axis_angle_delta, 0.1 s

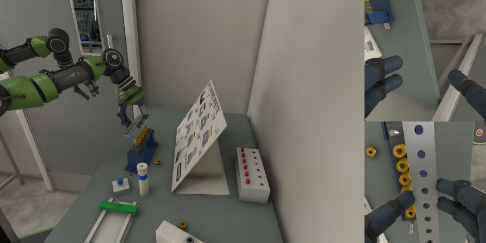R 530 -40 149, -3 2 -100, -86 50 4, 22, tips 0 -20 145, 12 19 146, -12 19 147. L 386 199 200, 50 -19 -85, -56 67 -48, 50, tips 0 34 146, 12 -33 147, -12 -33 147. Base. Camera 440 -744 533, 34 81 -47, 93 -37 2

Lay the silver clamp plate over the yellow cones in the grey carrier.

right position: 1.4 -0.8 -0.1; rotation: 0.98 -0.20 0.00 0.5; gripper: 0.7; thumb: 0.0 0.8 -0.3; index: 0.0 -0.6 -0.1; middle: 0.0 -0.7 -0.2
left rotation: -0.02 -1.00 -0.04 0.1; gripper: 5.0; thumb: 0.0 0.0 0.0; index: 0.0 0.0 0.0; middle: 0.0 0.0 0.0
base: 0.0 0.0 0.0
